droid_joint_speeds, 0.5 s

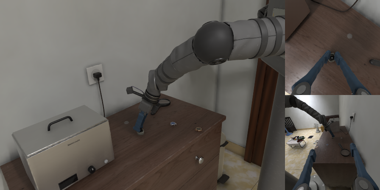R joints -32 39 39 131 -90 75 -79, 373 -306 228, 56 78 -28, 82 -57 6, 124. L joints 94 20 -125 85 83 -50 -101, 654 78 37, 41 -11 -91, -26 -97 0, 15. Camera 484 880 553, 16 -90 -41, -99 -14 -8

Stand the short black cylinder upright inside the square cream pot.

[0.00, 0.00, 0.00, 0.00, 0.00, 0.00, 0.00, 0.00, -0.01, 0.00, 0.00, -0.01, -0.01, 0.00, 0.00, 0.76]
